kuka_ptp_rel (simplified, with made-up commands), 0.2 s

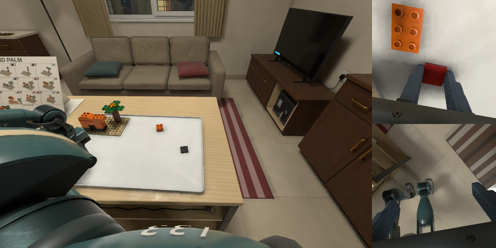R joints -21 134 29 112 -51 77 -143, 391 -279 273, 0 0 -100, 0 -100 0, 110. L joints 72 118 -101 113 -93 62 -91, 190 555 17, 0 0 -100, 100 6 0, 31. Torso joints 358. Base. Head 31 41. Camera 102 43 494, 65 39 -66, 51 -86 0

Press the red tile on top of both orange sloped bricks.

L: PTP_REL {A1 0.02, A2 0.29, A3 1.56, A4 -0.17, A5 0.81, A6 1.47, A7 -0.07}
L: GRIP(0.4)
